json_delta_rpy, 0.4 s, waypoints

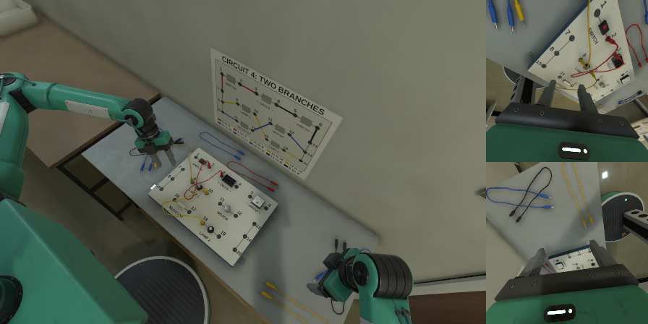R 474 -427 254, 3 17 -98, -99 17 0, 90. L 473 185 165, -6 -37 -93, 61 -75 26, 45. Base. Camera 262 -276 898, 45 28 -84, 61 -79 6

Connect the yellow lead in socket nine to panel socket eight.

{"right": {"position": {"x": 0.2, "y": 0.1, "z": -0.2}}, "left": {"position": {"x": 10.2, "y": 97.4, "z": -57.4}, "rotation": {"roll": -12.1, "pitch": 26.4, "yaw": 1.8}}}
